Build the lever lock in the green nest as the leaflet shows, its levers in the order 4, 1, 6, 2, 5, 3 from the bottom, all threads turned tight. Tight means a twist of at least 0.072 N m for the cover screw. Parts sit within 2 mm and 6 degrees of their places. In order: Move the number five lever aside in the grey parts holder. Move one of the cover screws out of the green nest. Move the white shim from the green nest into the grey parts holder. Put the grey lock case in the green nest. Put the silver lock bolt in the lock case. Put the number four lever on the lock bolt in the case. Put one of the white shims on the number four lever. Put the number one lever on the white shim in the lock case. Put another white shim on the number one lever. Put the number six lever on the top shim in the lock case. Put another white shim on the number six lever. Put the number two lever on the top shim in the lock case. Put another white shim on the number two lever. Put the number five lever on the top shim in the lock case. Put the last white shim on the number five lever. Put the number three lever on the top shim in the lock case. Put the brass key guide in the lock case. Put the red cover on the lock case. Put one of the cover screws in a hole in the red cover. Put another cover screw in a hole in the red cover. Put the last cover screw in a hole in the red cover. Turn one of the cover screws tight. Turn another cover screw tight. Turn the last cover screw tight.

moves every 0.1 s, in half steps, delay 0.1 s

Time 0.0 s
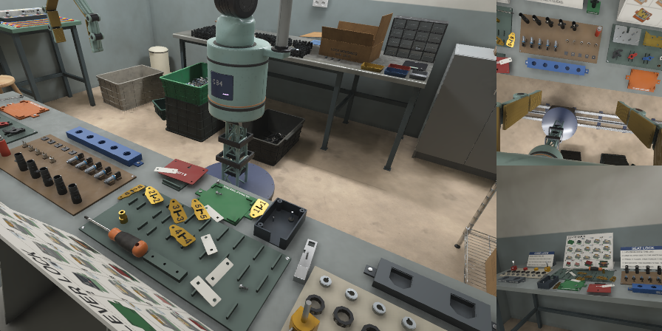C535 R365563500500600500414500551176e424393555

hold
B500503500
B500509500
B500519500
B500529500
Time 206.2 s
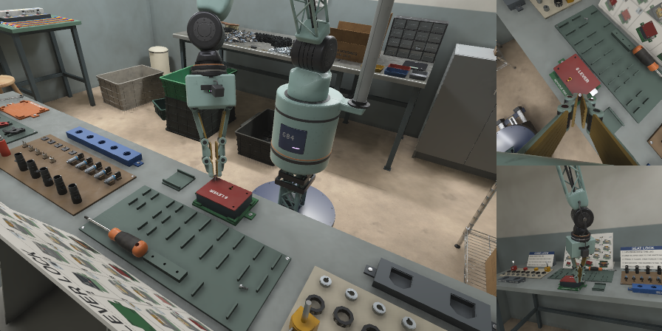C535 R480617417507594465403499477008e510436493

R500504500
R500506500
R500506500
R500504500
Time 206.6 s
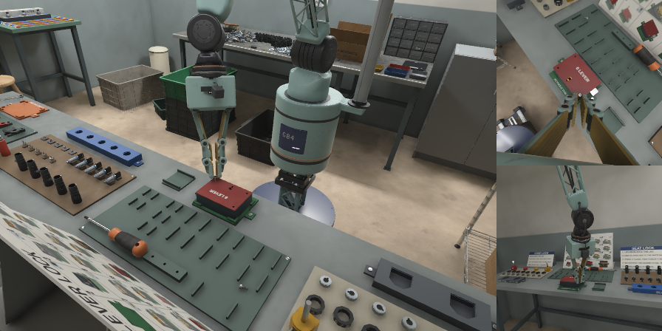C535 R480618417507594465403499477008e510436492

R500504500
hold
hold
R500500500500500502510
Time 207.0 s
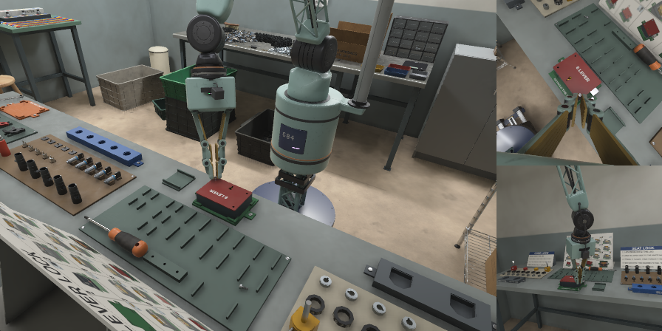C535 R480618417508594465403499477008e509436492

R500500500500500502508
R500500498500500500500
hold
R500500500
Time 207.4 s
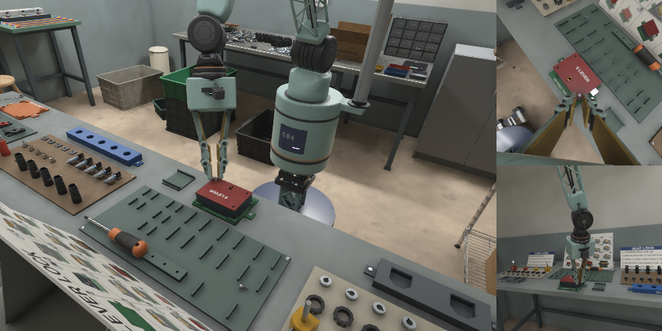C535 R480618417507594465403499477016e510436492

hold
hold
R500486500
R500474500
R502468502502502498500
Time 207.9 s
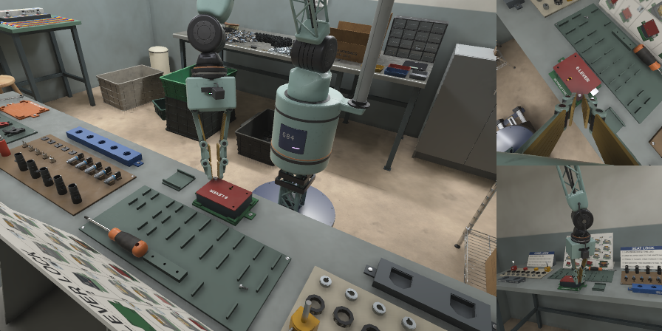C535 R480617417507594465403499477016e510436492

R502474502507506495500
R503486506513510493500
R503498510517516492500
R503504512521518492500
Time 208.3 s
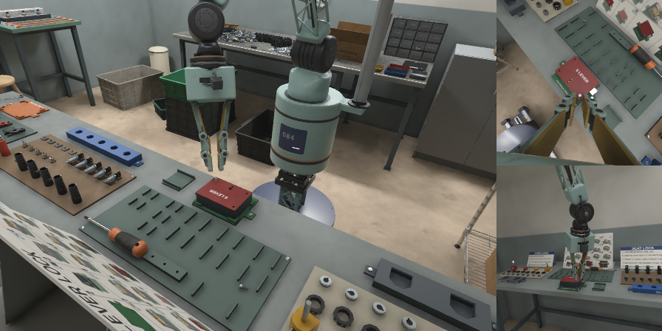C535 R480612418509595471402504483016e513434495

R503504512524518496500
R505504513526518500500
R505504513526518504500
R503504512525516508500
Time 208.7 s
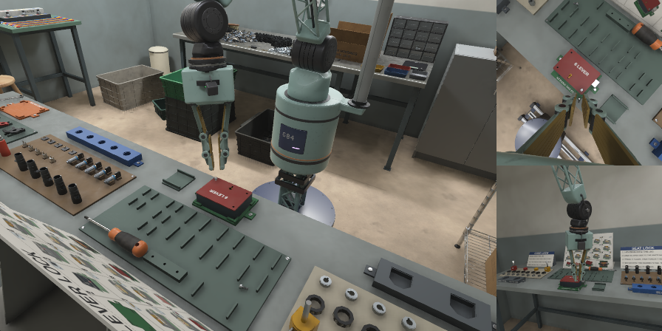C535 R481613421508599486400508498016e516435490

R503506510525516512500
R501520506517510512500
R500536502507504507500
R500540500
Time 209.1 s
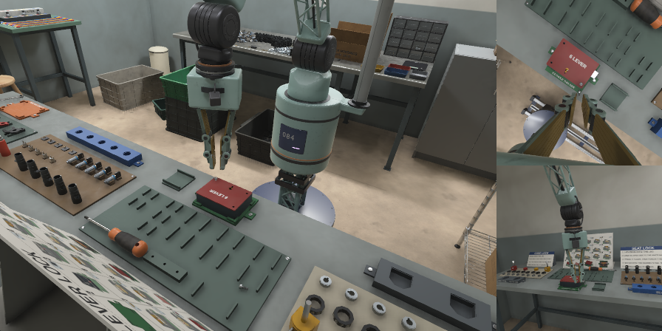C535 R481616423500600499400500508016e518438483

R502530500
R502516500500500500500
hold
hold
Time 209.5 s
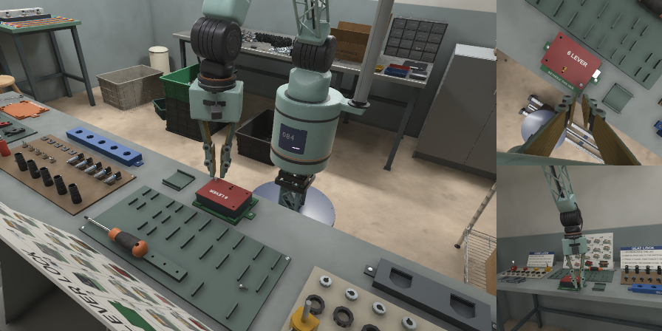C535 R481621423500600500400500508016e516440481

hold
hold
R502508500500514500500
R504516500500524500500
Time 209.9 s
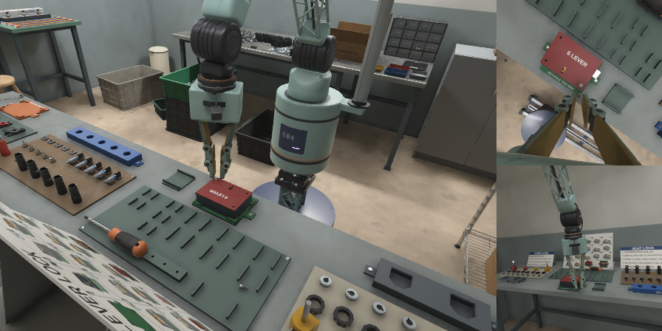C535 R481621423500600500400500509016e516440480

R504520500500522500500
R502518500500514500500
R502516500
R500514500500502500500
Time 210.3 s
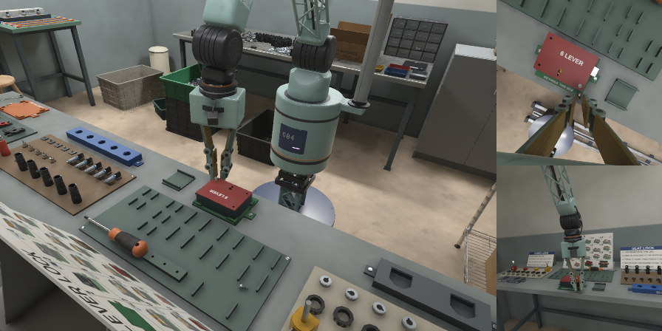C535 R482625423500600500403500523016e515442478

R500508500
R500502500500500500484
hold
hold
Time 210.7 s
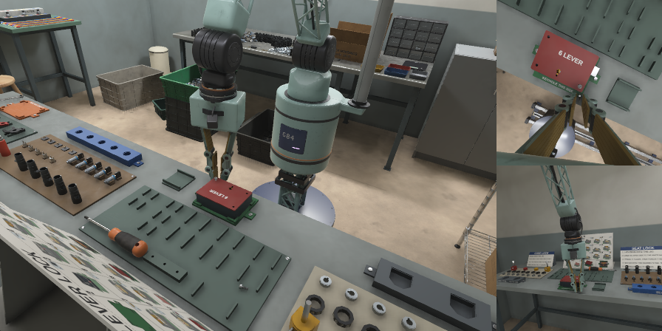C535 R482627423500600500403500524015e515443477

hold
hold
hold
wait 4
R500484500
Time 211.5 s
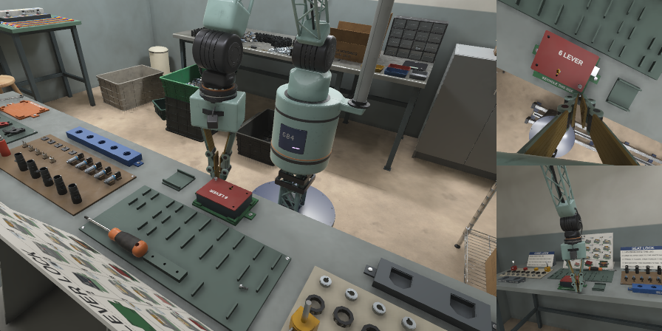C535 R482627423500600500403500524008e515443477

R500466500500498500500
R498454500500494500500
R496458500500488500500
R494468501500472500500
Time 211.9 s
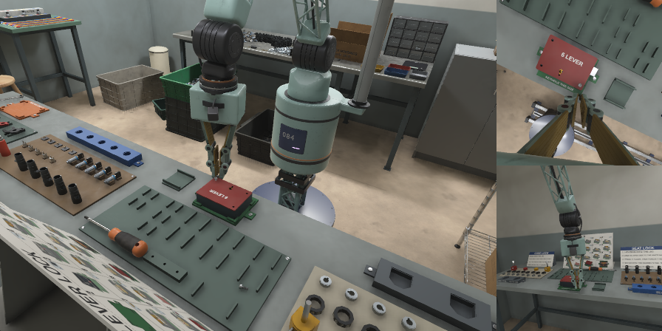C535 R482620423500600500402500520008e518438482

R492478501500454500500
R488490499500438500500
R486496499500428500500
R486500501500426500500
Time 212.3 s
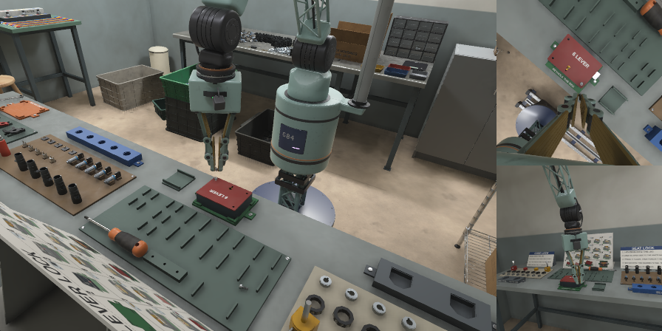C535 R480615423500600500402500483008e517437484

R486500501500426500500
R486500501500426500500
R486502501502424502500
R486500503500424502500
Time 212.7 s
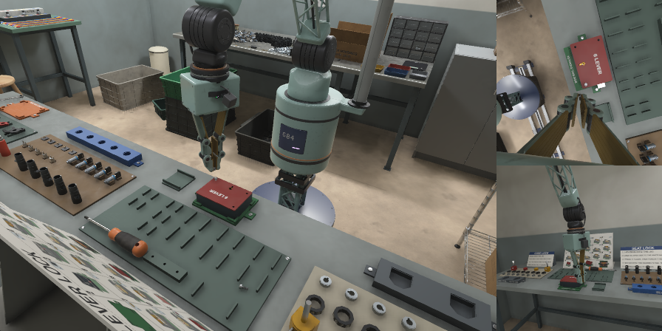C535 R477615423500600500426500433008e516438484

R486500501500424502500
R484498500500426500500
R486500499500426500500
R486500501500424500500
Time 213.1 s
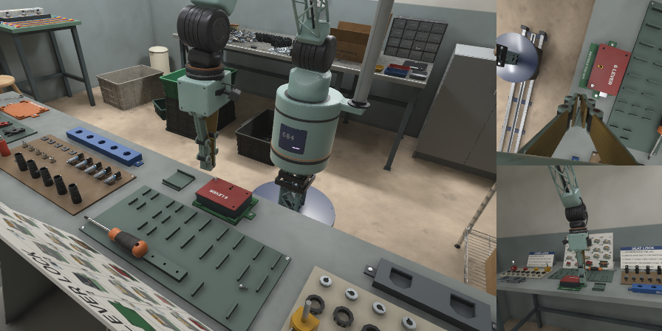C535 R473615423500600500474500403008e514439485

R486502501500426500500
R488514501500436502500
R490528501500450500500
R496542502500472500500
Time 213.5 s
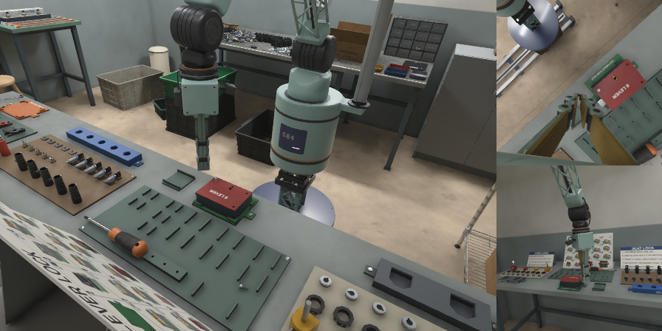C535 R471617423500600500525500403008e511441483

R498546500
R500536500
R500524500500498502500
R500516500
